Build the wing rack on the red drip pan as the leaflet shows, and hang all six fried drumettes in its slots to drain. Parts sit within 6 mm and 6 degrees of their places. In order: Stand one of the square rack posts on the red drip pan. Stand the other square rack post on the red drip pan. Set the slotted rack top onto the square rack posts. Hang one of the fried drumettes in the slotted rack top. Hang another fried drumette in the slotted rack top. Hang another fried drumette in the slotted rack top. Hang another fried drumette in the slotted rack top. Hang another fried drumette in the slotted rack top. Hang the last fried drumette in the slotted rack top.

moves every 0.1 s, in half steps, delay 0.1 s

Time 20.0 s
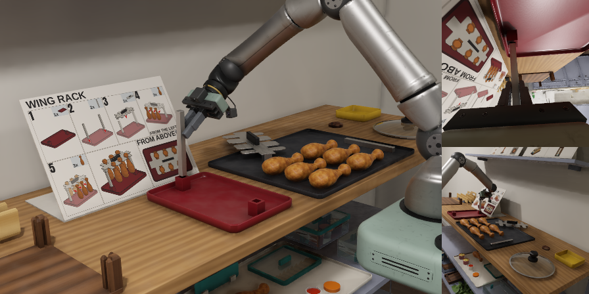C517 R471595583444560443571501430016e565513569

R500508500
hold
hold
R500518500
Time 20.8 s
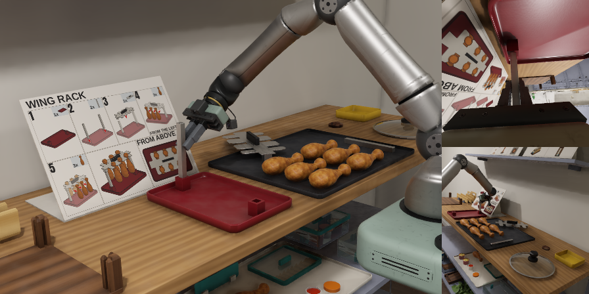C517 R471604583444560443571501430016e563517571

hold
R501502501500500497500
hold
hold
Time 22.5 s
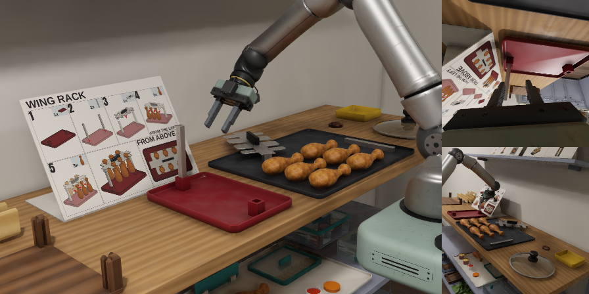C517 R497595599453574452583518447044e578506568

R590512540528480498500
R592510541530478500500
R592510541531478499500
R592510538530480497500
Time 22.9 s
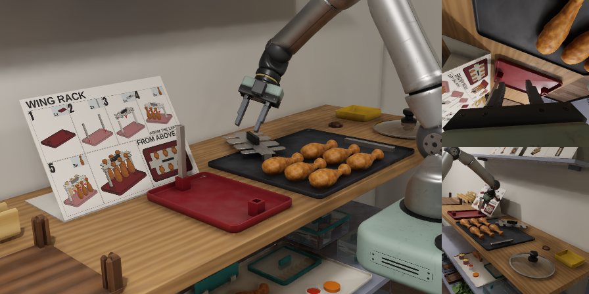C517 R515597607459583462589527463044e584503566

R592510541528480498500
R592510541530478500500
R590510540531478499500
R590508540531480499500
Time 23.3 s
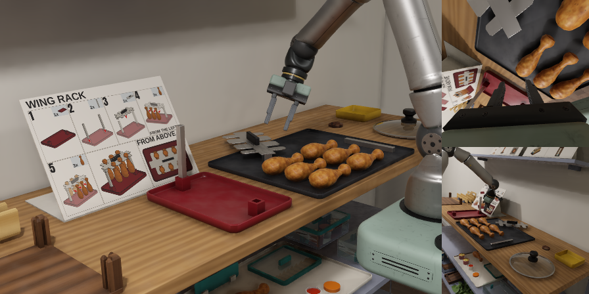C517 R535600616464590475593533485044e593499563

R590508542528480498500
R590508542528480498500
R590508542531480499500
R590506540531480499500
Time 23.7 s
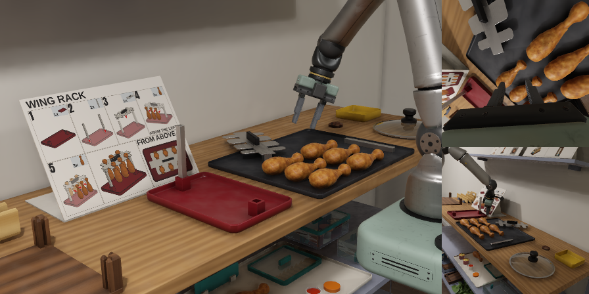C517 R555602626467594491594534508044e600496559

R589508541528480498500
R590508542528478498500
R589506541531478499500
R587506539531480499500
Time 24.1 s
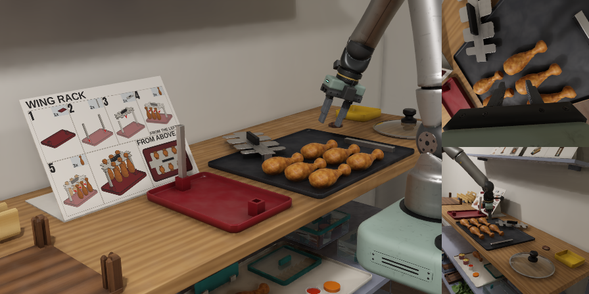C517 R575603635467594508590530531044e606495558

R589506541530480500500
R590506542530480500500
R587504542531480499500
R585504539530480497500
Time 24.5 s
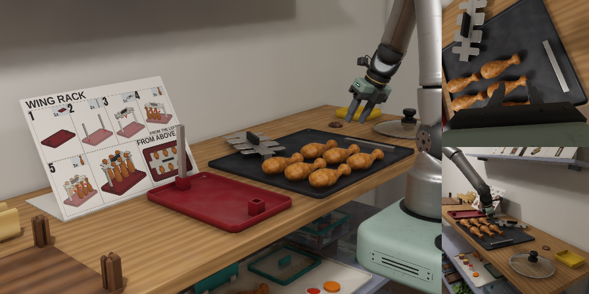C517 R597605646463589526583519552044e612495561

R583506538528480498500
R576504536527480500500e517512536
R567506531524484500500
R541518525518488499500
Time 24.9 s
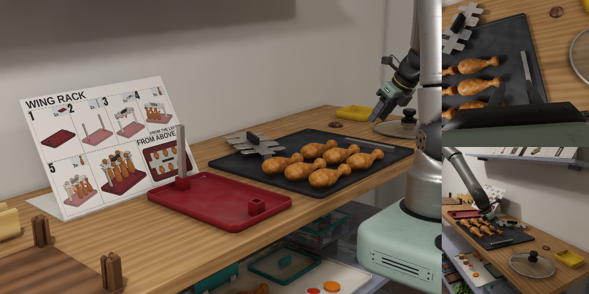C517 R615606654458582538574506567044e616498568

R522528518513492499500
R504530513507494499500
R497524508
R497514506
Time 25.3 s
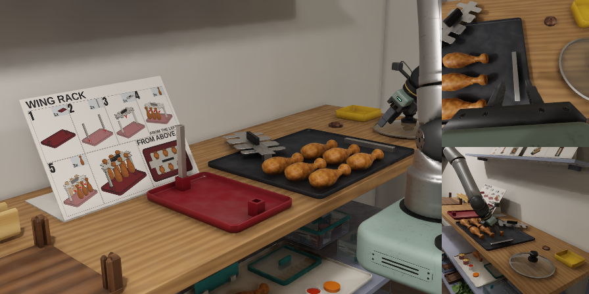C517 R619611658456579543570500571044e618501575

hold
R499500499
hold
hold
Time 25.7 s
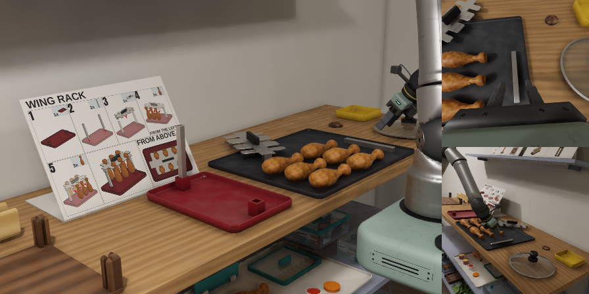C517 R618612658456579543570500571044e618501576

hold
R496520504
R491542508
R488552511
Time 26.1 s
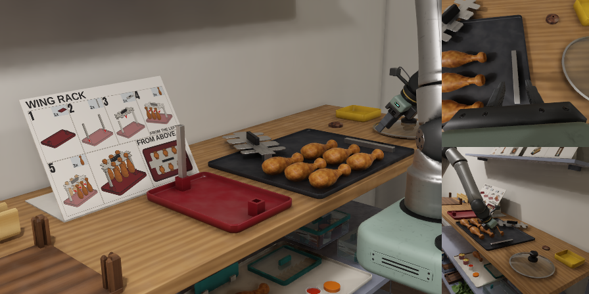C517 R618616659456579543570500571044e618502577

R488548511
R488542511
R492534510
R494524508
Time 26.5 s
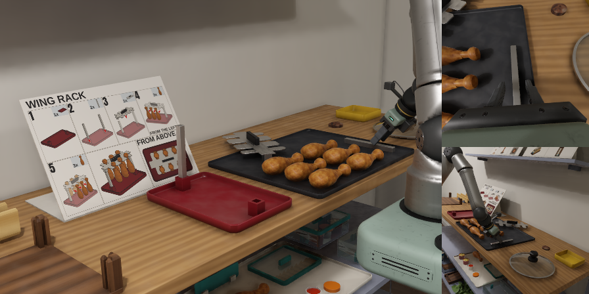C517 R615626661456579543570500571044e618506586

R493518507
hold
R500502500
hold
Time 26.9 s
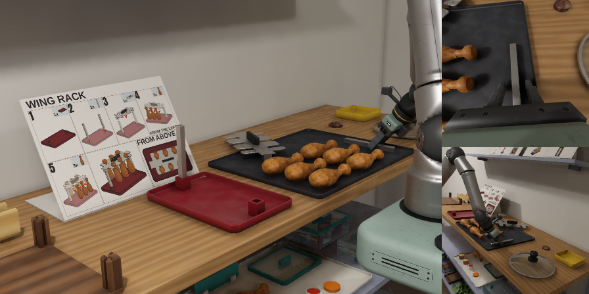C517 R614629662456579543570500571044e618509589

hold
R500500500500500500460
R500500500500500500460
R500500500500500500460
R500500500500500500484
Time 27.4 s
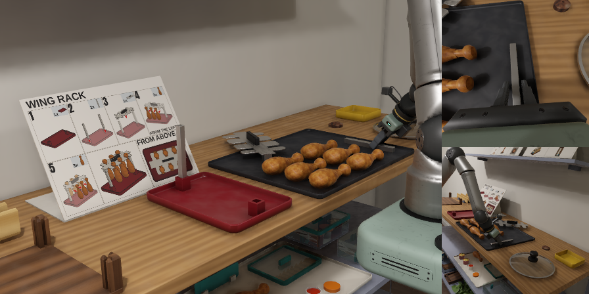C517 R614629662456579543570500571016e618509589

hold
hold
R495476494496504498500
R489450488492508500500
R484428482487510501500
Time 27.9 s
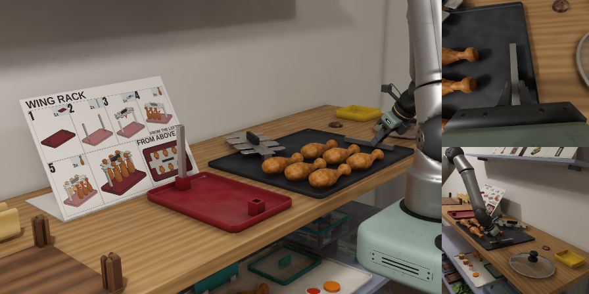C517 R613625662458580542572502570016e618507587

R483420478483512502500
R473418468479514500500
R464426454473516500500
R452446441472520502500
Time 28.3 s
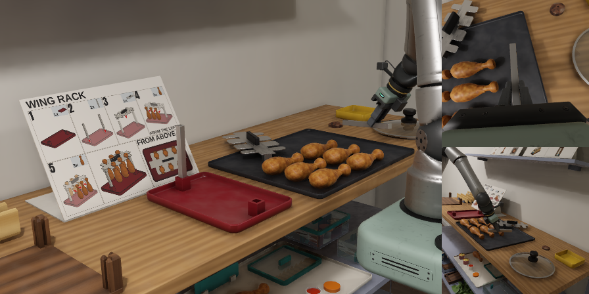C517 R608608655461586534578511561016e613499572

R444468429472522502500
R438478424470520500500
R437482422469520501500
R436484421469520501500
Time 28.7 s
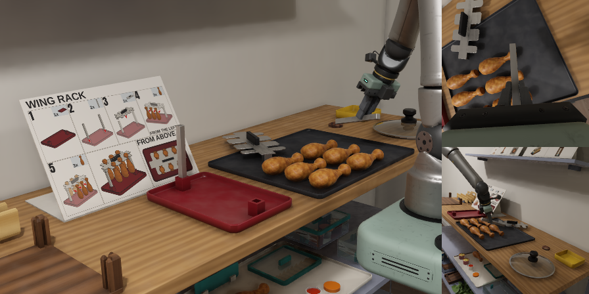C517 R596601639466592520587523544016e612494556

R437484419469520501500
R437484419469520501500
R436484421467520500500
R436482421467522500500
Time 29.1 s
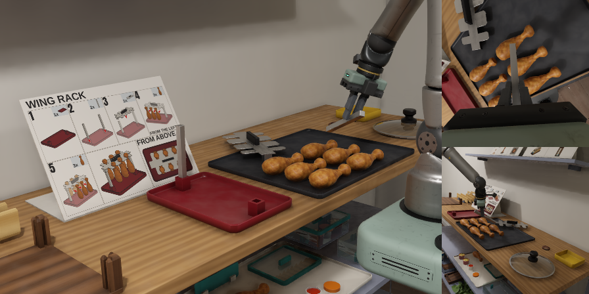C517 R581597619468595501593531520016e614492544

R436480421469522501500
R434482419470520503500
R433482420469520501500
R434480422469520501500
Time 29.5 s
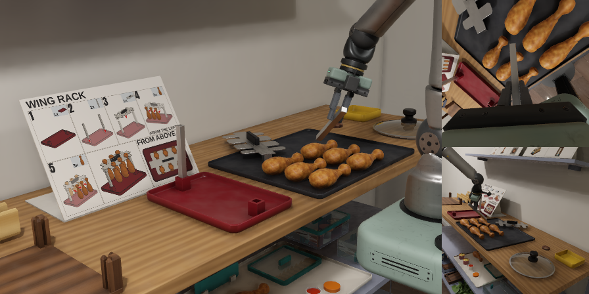C517 R569593603467594487594533500016e616492539

R436480421469520501500
R436480421467522503500
R433480420467522503500
R433478420469520501500
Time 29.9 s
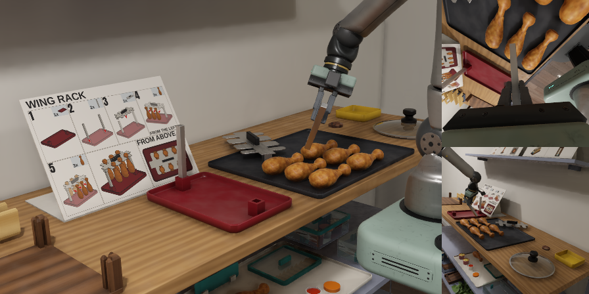C517 R555589586464589471592530477016e617492536

R434478422469520501500
R434478422470522503500
R433478423470522503500
R433478423469522501500
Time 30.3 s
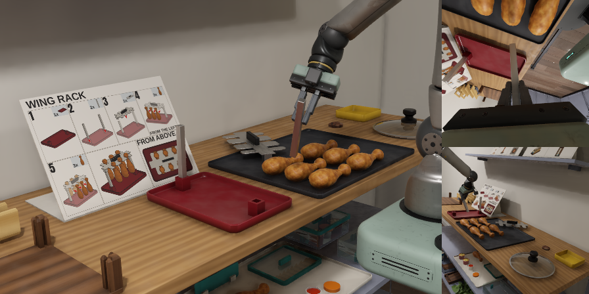C517 R540584568458580458587522456016e617492534

R431478425467522503500
R433478423470520503500
R435484426470520503500
R442502436474518502500
